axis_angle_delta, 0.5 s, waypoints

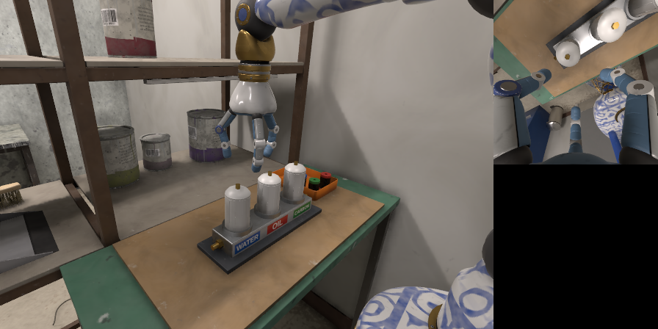R 497 71 268, 1 0 -100, -90 -44 -1, 84, tips 0 -50 146, 43 25 147, -44 25 146. Base. Camera 151 445 460, 64 -67 -38, -72 -70 3

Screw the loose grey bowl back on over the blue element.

position: -5.6 0.2 1.6; rotation: -0.01 0.02 1.00 22.5; gripper: 8.4; thumb: 0.0 0.0 0.0; index: 0.0 0.0 0.0; middle: 0.0 0.0 0.0
